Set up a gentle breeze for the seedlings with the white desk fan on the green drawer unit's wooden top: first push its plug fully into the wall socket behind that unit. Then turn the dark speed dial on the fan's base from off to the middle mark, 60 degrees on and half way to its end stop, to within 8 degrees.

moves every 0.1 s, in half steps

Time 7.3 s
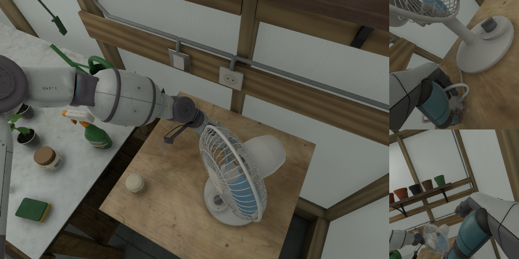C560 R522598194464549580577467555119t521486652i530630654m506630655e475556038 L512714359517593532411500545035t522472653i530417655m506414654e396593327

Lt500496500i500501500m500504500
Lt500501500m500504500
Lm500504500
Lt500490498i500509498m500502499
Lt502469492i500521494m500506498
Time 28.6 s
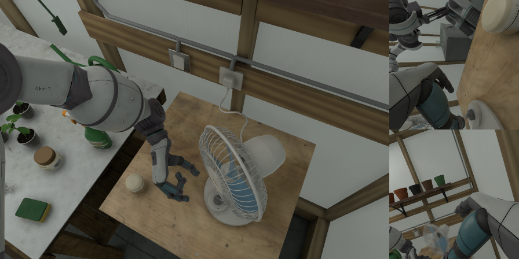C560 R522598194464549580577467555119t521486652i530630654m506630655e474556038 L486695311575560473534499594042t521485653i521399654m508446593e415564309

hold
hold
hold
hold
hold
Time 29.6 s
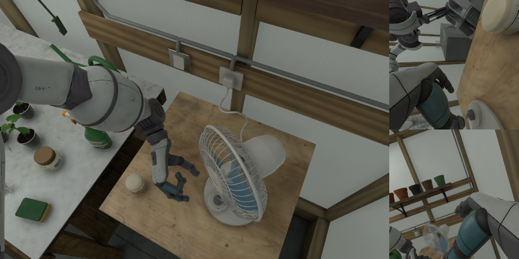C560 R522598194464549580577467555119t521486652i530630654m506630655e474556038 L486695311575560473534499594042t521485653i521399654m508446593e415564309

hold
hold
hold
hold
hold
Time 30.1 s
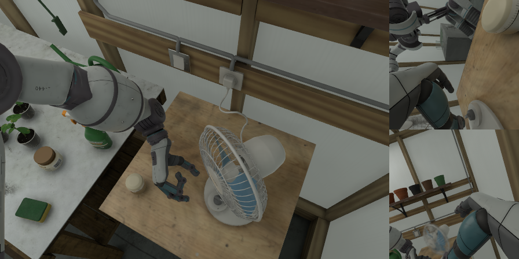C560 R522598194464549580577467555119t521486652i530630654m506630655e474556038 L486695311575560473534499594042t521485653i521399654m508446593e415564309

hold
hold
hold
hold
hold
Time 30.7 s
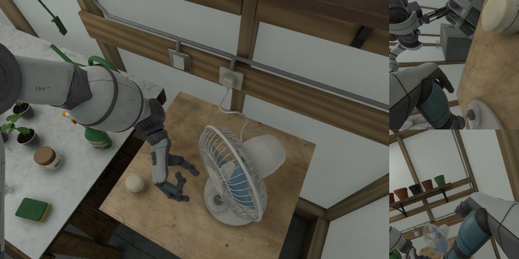C560 R522598194464549580577467555119t521486652i530630654m506630655e474556038 L486695311575560473534499594042t521485653i521399654m508446593e415564309

done
